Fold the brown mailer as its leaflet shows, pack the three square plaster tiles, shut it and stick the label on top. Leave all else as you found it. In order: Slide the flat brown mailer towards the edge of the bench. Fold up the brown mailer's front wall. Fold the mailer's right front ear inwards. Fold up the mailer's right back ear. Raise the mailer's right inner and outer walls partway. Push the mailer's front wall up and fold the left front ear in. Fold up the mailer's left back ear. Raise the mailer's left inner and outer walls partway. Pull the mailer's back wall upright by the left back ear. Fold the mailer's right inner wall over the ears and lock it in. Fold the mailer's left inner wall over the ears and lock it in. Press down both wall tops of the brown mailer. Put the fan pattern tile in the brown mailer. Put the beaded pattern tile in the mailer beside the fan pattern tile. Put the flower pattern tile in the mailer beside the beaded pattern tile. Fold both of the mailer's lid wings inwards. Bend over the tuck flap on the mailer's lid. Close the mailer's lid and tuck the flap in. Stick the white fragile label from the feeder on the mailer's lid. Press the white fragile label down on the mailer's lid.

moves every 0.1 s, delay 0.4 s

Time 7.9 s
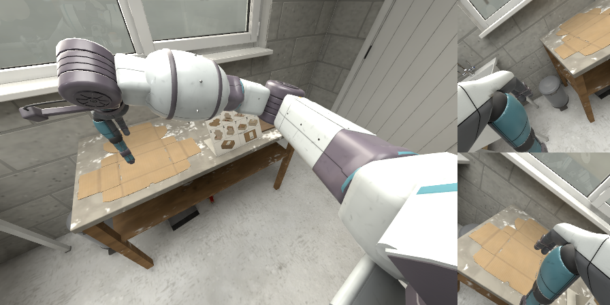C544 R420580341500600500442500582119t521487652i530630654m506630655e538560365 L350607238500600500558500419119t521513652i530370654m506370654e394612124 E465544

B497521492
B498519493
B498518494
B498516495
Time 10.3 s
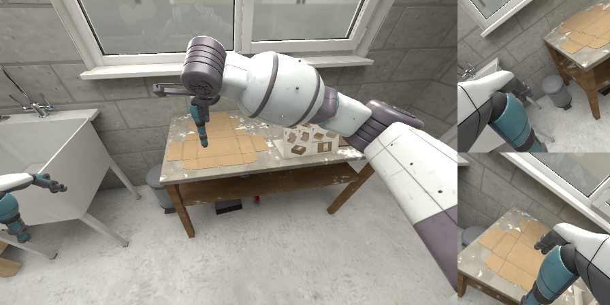C543 R489581367500600500493500600119t521487652i530630654m506630655e602560326 L376607315500600500508500400119t521513652i530370654m506370654e354613194 E496543

hold
hold
hold
R515509512499500500500 L513503518499501500500
R530519524 L527506535
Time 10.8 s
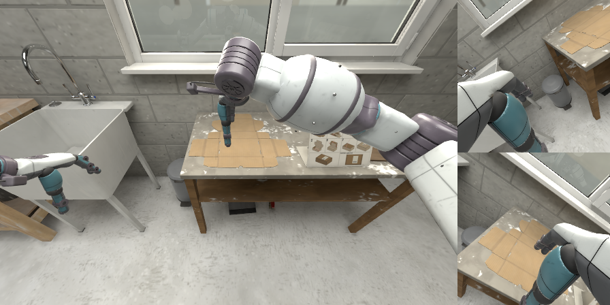C543 R499581367500600500499500600119t521487652i530630654m506630655e608560319 L382607323500600500501500400119t521513652i530370654m506370654e352613204 E500543

R540526532498500500500 L534508545499502501500e492488549
R541526533 L535508545499502500500e500495551
R539524531499500501500 L534508545499502500500e507501553
R538522529499500501500 L533507544e514506554
R538524529499500500500 L534508544500502499500e521511553
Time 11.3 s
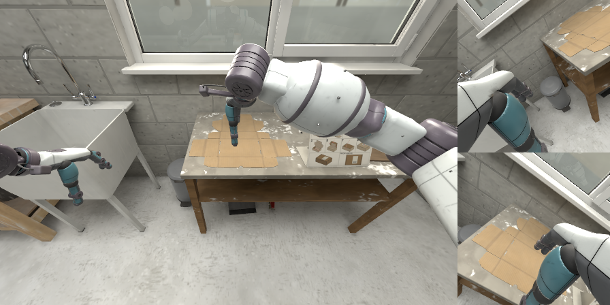C543 R508587375500600498499502600119t521486652i530630654m506630655e615563315 L391609334500600499500499400119t521514652i530370654m506370654e349608217 E500543

R539524531499500500500 L534508544500502499500
R539524531499500500500e515504487 L534508545500502500500
R539524530499500500500e512504489 L534508545499502500500
R538523530499500500500e510504490 L535508544
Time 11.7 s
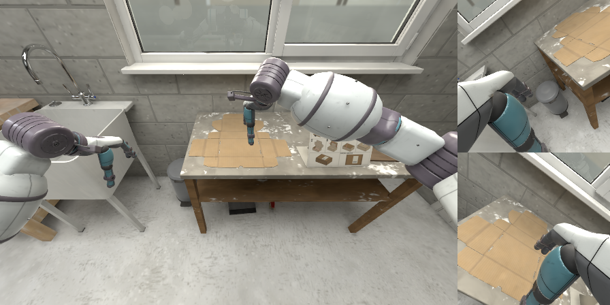C543 R524597388500600496499504600119t521486652i530630654m506630655e624566308 L404612353500600496497496400119t521514652i530370654m506370654e354610240 E500543

R538524530499500501500e508505492 L534508544500501500500
R538524530 L534508544500502500500
R538525530499500500500 L534508545500502500500
R538523530 L535507545500502500500
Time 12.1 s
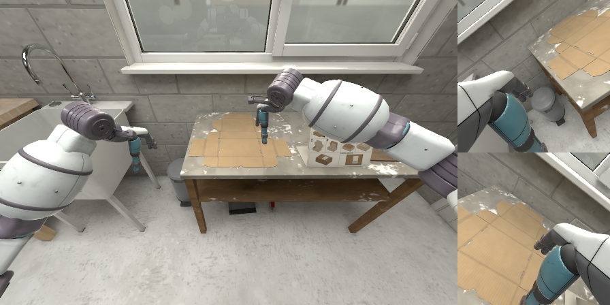C543 R540607400500600493499507600119t521486652i530630654m506630655e628568304 L418616371500600494495494400119t521514652i530370654m506370654e365613260 E500543

R538523530499500500500 L535508545500502500500
R538524530e497503501 L534508544500502500500
R535523529500500500500 L534508544500502500500
R523514518 L534508544500502500500
